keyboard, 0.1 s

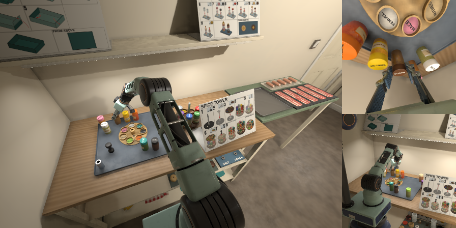R -389 632 673, -55 82 14, -25 0 -97, 42. Base. Head -20 43. Camera 1576, 0 68 73, 100 0 0

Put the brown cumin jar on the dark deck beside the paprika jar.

> r9 x9
